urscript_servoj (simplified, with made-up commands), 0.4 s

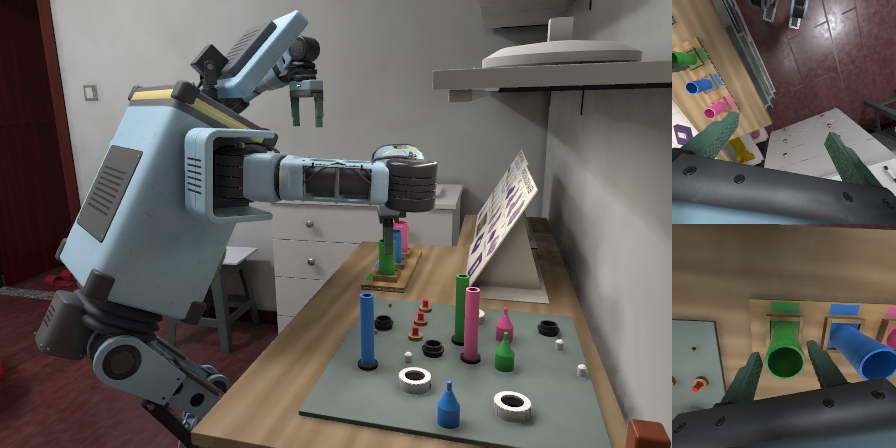R joints 115 53 -88 114 87 -90 100, 473 -243 101, 0 0 -100, 62 78 0, 58. L joints 145 24 -76 84 112 -115 68, 484 120 402, 0 0 -100, 0 100 0, 110. Torso joints 360. Base. Camera -384 -1179 476, 58 78 -24, 80 -60 -3
right: servoj([2.0121, 0.9182, -1.5273, 1.9839, 1.5113, -1.5626, 1.7392])
right: rq_move(121)
left: servoj([2.5368, 0.4244, -1.3270, 1.4708, 1.9607, -2.0079, 1.1867])
left: rq_move(0)
set_torso([0.360])
set_base([0.000, 0.000, 0.0000])

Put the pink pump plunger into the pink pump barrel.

right: servoj([2.0914, 1.0757, -1.4646, 2.1079, 1.5265, -1.6666, 1.6995])
left: servoj([2.5372, 0.4235, -1.3271, 1.4707, 1.9608, -2.0079, 1.1875])
set_base([0.000, 0.000, -0.0005])
